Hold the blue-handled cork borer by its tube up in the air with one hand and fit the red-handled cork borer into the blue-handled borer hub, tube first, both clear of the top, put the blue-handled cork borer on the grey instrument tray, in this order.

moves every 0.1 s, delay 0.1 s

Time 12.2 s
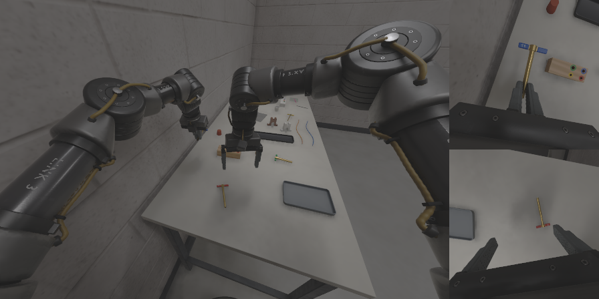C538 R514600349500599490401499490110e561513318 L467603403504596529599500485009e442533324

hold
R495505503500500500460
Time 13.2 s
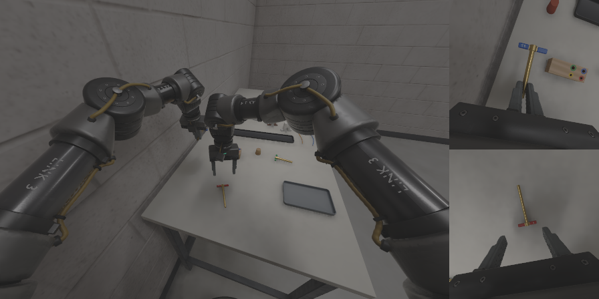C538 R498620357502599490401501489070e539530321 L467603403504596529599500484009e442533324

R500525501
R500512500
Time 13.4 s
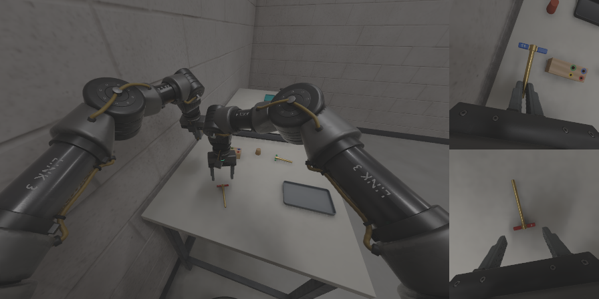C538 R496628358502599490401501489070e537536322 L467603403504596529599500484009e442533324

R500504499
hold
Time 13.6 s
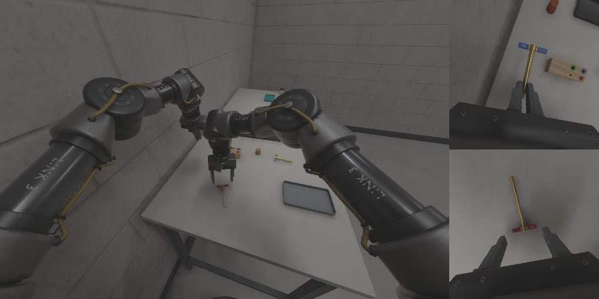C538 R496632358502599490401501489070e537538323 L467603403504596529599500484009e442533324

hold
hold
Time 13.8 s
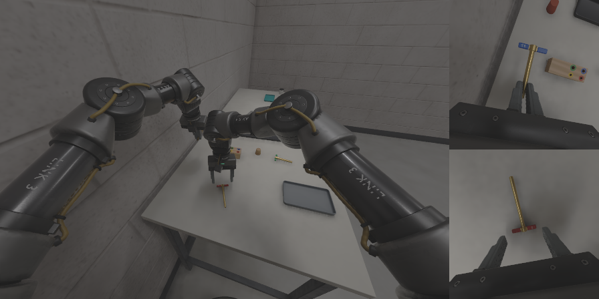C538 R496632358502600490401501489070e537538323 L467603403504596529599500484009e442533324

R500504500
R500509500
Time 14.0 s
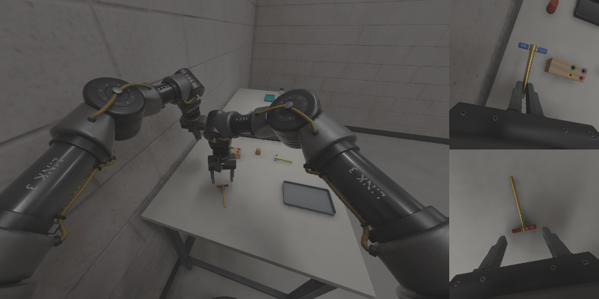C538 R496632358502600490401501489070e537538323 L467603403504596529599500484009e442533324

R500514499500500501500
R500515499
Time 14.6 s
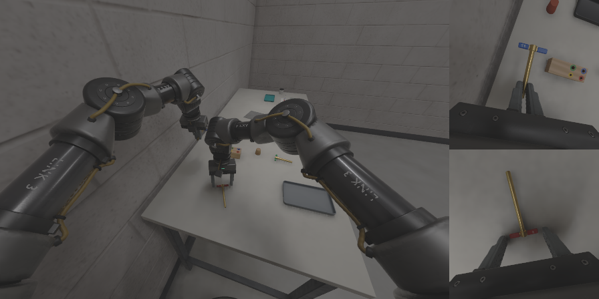C538 R496638358501600490401500489070e538544324 L467603403504596529599500484009e442533324

hold
R500499500500500500460
R500500500500500500460
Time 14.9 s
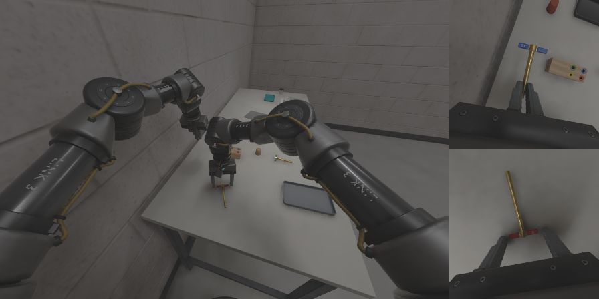C538 R496638358501600490401500489070e538544324 L467603403504596529599500484009e442533324

R500500500500500500460
R500500500500500500460
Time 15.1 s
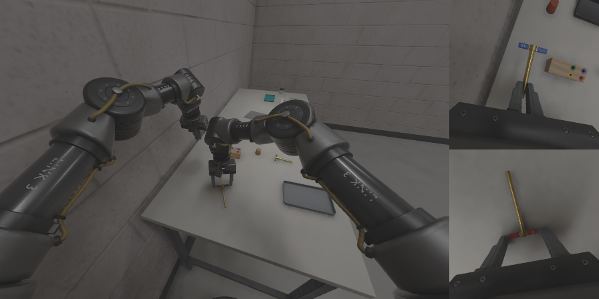C538 R496638358501600490401500489059e538544324 L467603403504596529599500484009e442533324

R500500500500500500490
R500500500500500500490
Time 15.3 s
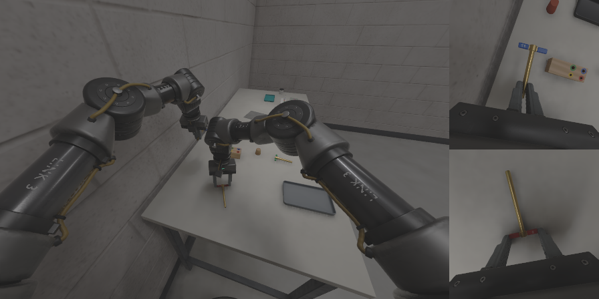C538 R496638358501600490401500489053e538544324 L467603403504596529599500484009e442533324

R500500499500500500490
hold
hold
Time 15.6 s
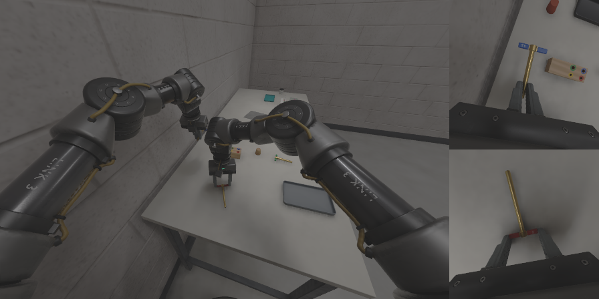C538 R496638358501600490401500489053e538544324 L467603403504596529599500484009e442533324

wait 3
R502492499
R504482498500501500500
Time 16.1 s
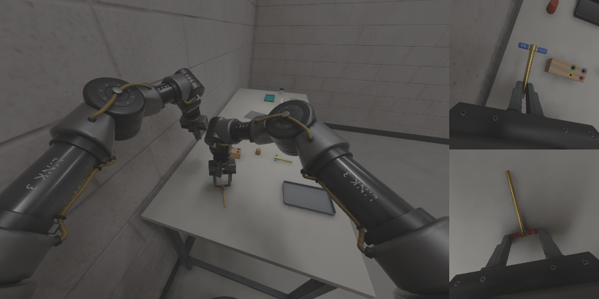C538 R497638358501599490401500489053e538544324 L467603403504596529599500484009e442533324

R508468496500502500500
R512461492500505500500
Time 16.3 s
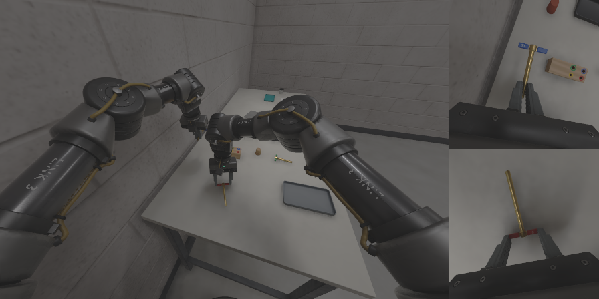C538 R497634357501600490400500490053e539542324 L467603403504596529599500484009e442533324

R518463489500512500500
R524473486499520500500
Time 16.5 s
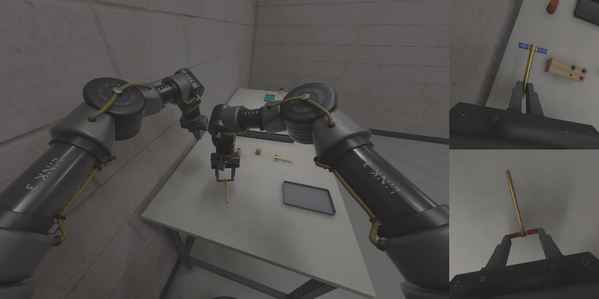C538 R501624355500600491400500498053e547533324 L467603403504596529599500484009e442533324

R528482484498527500500
R531487483499531500500
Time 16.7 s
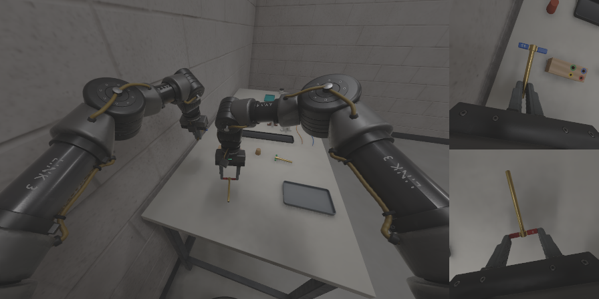C538 R507620352498600490401500516053e557531325 L467603403504596529599500484009e442533324

R531489482499532500500e547490498
R532490481499533500500e547488495
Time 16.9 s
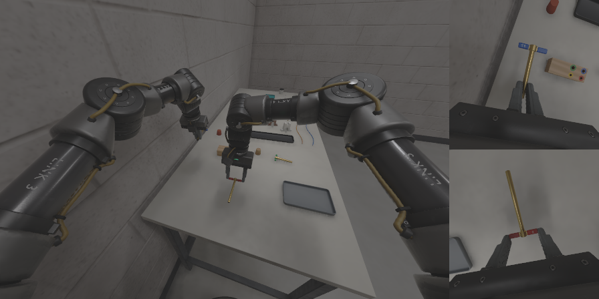C538 R511618349496600491405500533053e562531325 L467603403504596529599500484009e442533324

R531489481499533500500e546492493
R531490482499533500500e546500493
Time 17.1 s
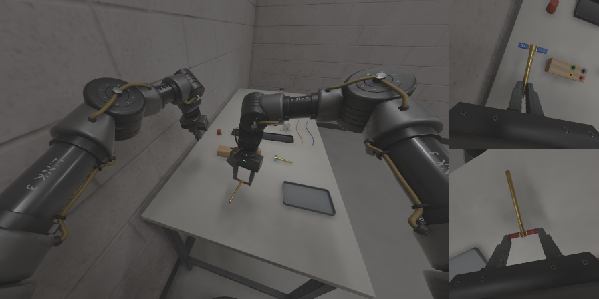C538 R520616345494599492419500559053e577528324 L467604403504596529599500485009e442533325

R531490483499533500500e545501491
R531490483499533500500e542493487
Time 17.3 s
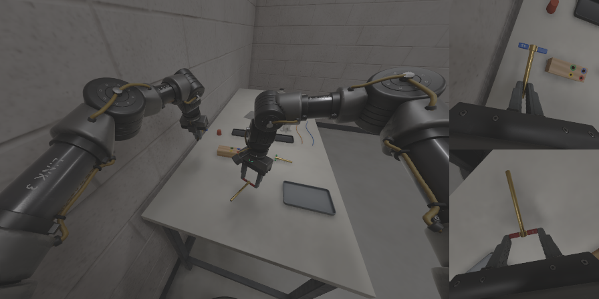C538 R526614341492599493435500576053e586528322 L467604403504596529599500484009e442533324

R531490482499532500500e539486483
R531489482499533500500e539489482
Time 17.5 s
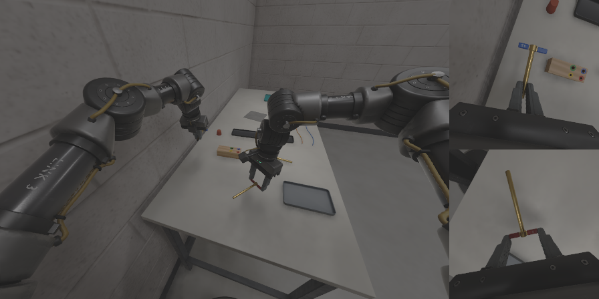C538 R531612338490599495449500586053e590527320 L467604403504596529599500484009e442533324

R530490483499532501500e538495482
R528491485499529501500
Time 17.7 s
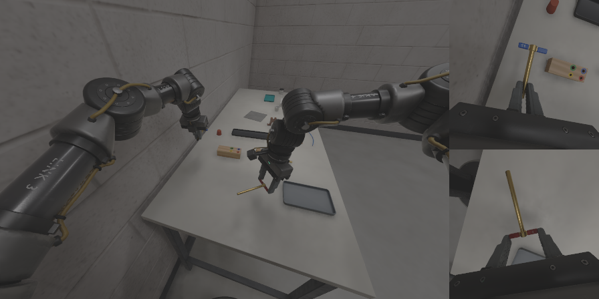C538 R537610335489599497470500595053e598524317 L467603403504596529599500485009e442533325

R522493488500522500500
R514495492500515500500
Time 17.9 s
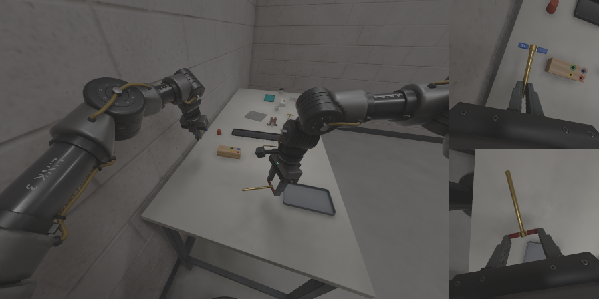C538 R543608331488599500493500600053e608524311 L467603403504596529599500484009e441533324

R506498496
R502499499499503500500
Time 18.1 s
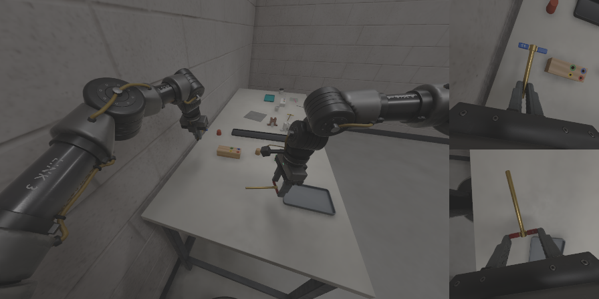C538 R545607331487599500499500600053e610524310 L467603403504596529599500484009e442533325

hold
hold
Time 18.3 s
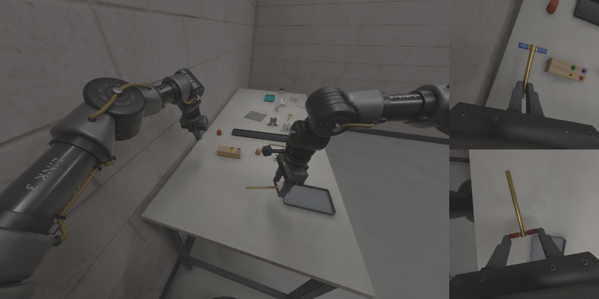C538 R545607330488599500500500600053e610524310 L467604403504596529599500484009e442533324

hold
B500500496
B500500486
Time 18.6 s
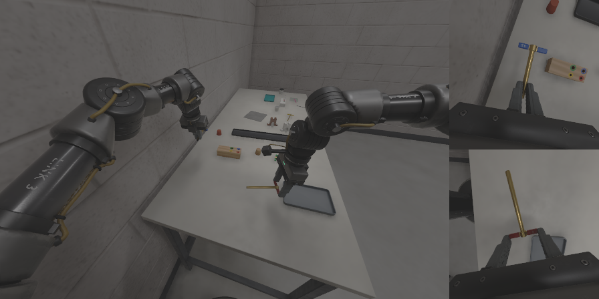C538 R545607331488599500500500600053e610524310 L467603403504596529599500485009e442533325

B500500470
R502500499 L503500500 B500500455
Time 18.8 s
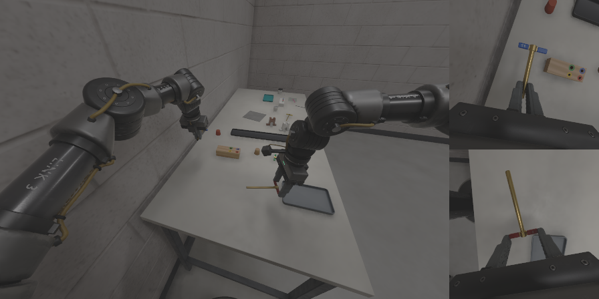C538 R546607331488599500500500600053e610524310 L467604403504596529599500485009e442533324

B500500441
R503500499 L504499499 B500500433
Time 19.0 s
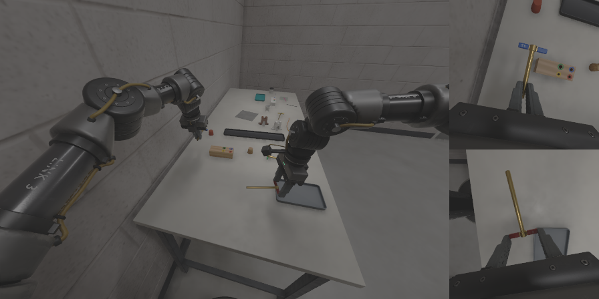C538 R546607330488599499500500600053e611524310 L467604403505596529599500484009e443533324

B500500427
B500500427
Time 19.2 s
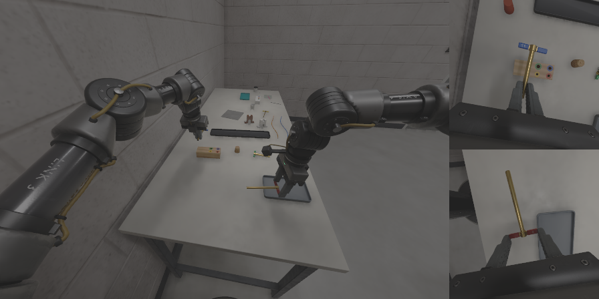C538 R546607330488599500500500600053e610524310 L467604403504596529599500484009e442534324

B500500429
B500500435
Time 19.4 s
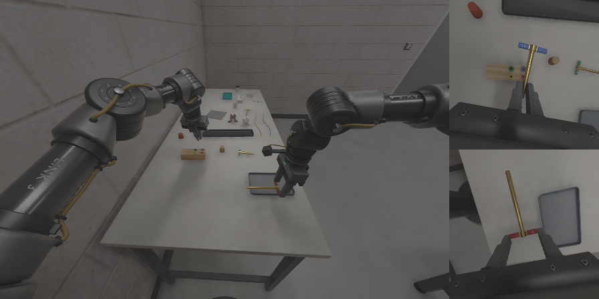C538 R546607330488599500500500600053e610524310 L468604403504596529599500484009e442534324

B500500445
B500500459
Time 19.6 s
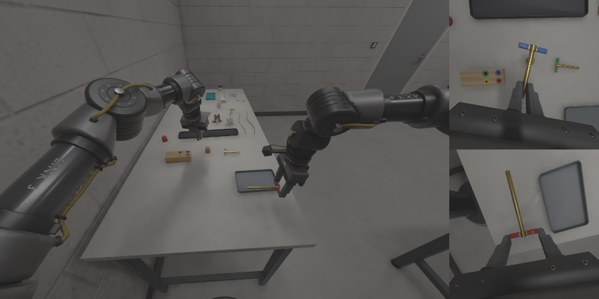C538 R546607330487599500500500600053e610524310 L467604403504596529599501484009e442534324

R498499500 L498500500 B500500475
R497499500500500499500 L496500500 B500500489
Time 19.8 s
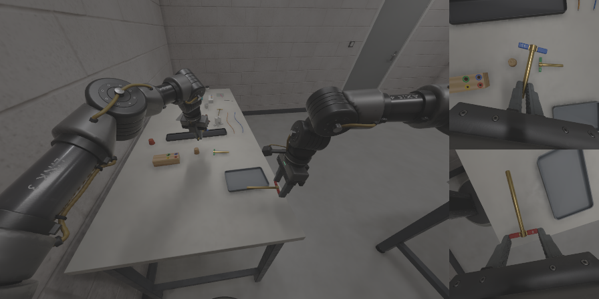C538 R546607330487599500500500600053e610524310 L467603403504596529599501485009e442534324

L496500500
hold
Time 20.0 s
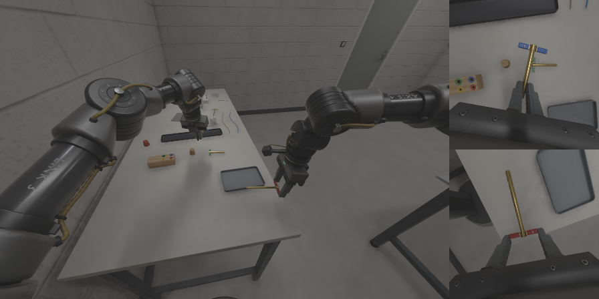C538 R545607330488599500500500600053e609524311 L467603403504596529599501485009e442533324

hold
hold
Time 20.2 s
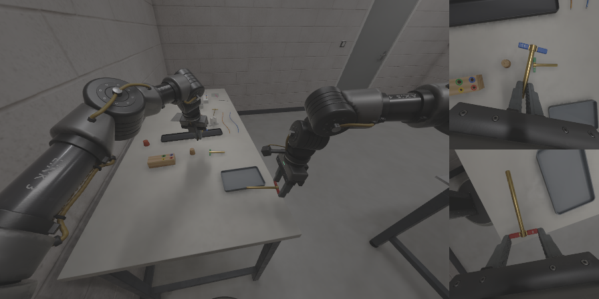C538 R546607330488599500500500600053e610524310 L467604403504596529599500485009e442533324

R500500500
hold
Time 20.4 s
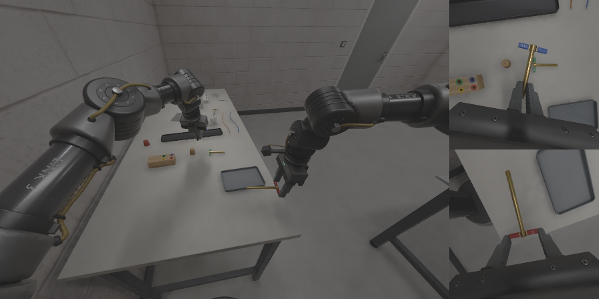C538 R545607330488599500500500600053e609524311 L467603403504596529599500484009e442533324

hold
hold
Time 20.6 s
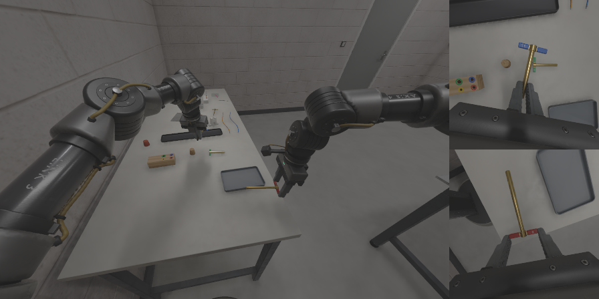C538 R545607330488599500500500600053e610524311 L467603403504596529599500484009e442533324

hold
L500500499500501500500
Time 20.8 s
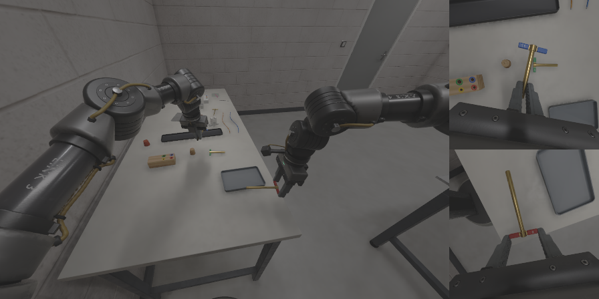C538 R545607330488599500500500600053e610524311 L467603403504596529599500484009e442533324

L501500493500504500500
L502499485500509500500
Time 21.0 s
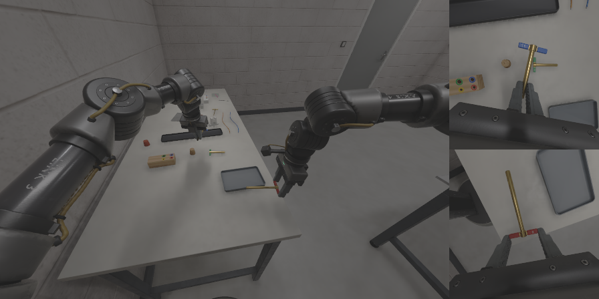C538 R545607330488599500500500600053e609524311 L467604403504596529599500484009e441533324

L504498471500517500500
L505498459499525500500
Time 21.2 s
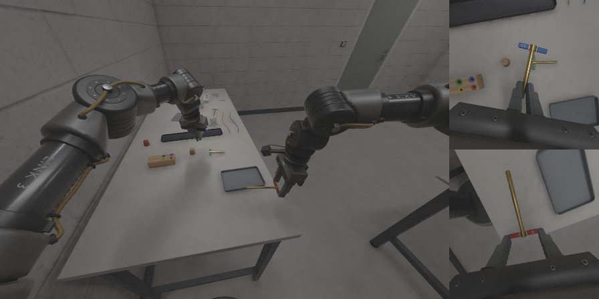C538 R545607330488599500500500600053e609524310 L468604399506596529597501476009e432530324

L506498452499530499500
L507499449499531499500e457487490
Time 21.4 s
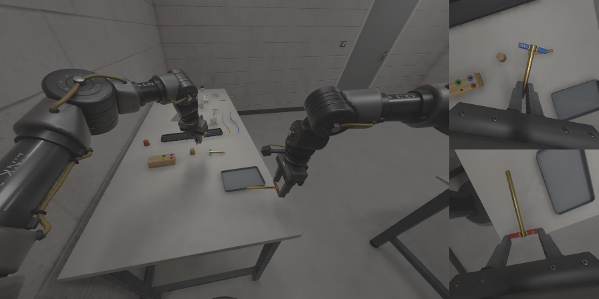C538 R545607330488599500500500600053e610524311 L469603390511596527591501458009e421527322

L508498447499532500500
L508498446498532500500
